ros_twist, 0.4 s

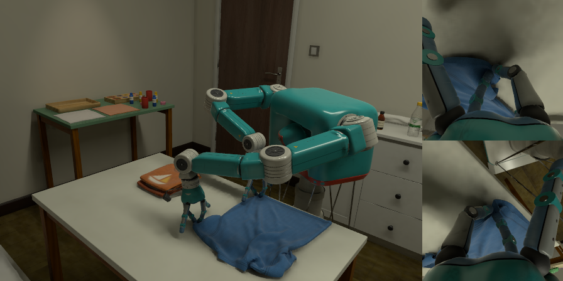R 273 41 14, -9 17 -98, -49 85 19, 2, tips 0 -8 123, 94 0 111, 0 8 124, -96 0 108. L 559 152 14, -13 14 -98, 70 -68 -19, 1, tips 0 8 123, 96 0 108, 0 -6 124, -92 0 112. Base. Camera 844 1116 655, -30 -89 -33, -95 31 3

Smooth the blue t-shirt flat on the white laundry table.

right_twist: {linear: {x: -0.001, y: 0.000, z: -0.001}, angular: {x: 0.00, y: 0.00, z: 0.00}}
right_gripper: {position: 0.000}
right_thumb: {thumb_x: 0.000, thumb_y: 0.015, thumb_z: -0.005}
right_index: {index_x: -0.002, index_y: 0.000, index_z: 0.002}
right_middle: {middle_x: 0.000, middle_y: -0.025, middle_z: -0.004}
right_ring: {ring_x: 0.003, ring_y: 0.000, ring_z: 0.003}
left_twist: {linear: {x: 0.000, y: 0.000, z: 0.000}, angular: {x: 0.00, y: 0.00, z: 0.00}}
left_gripper: {position: 0.000}
left_thumb: {thumb_x: 0.000, thumb_y: -0.015, thumb_z: -0.001}
left_index: {index_x: 0.000, index_y: 0.000, index_z: 0.000}
left_middle: {middle_x: 0.000, middle_y: 0.011, middle_z: 0.003}
left_ring: {ring_x: 0.000, ring_y: 0.000, ring_z: 0.000}
cmd_vel: {linear: {x: 0.000, y: 0.000}, angular: {z: 0.000}}
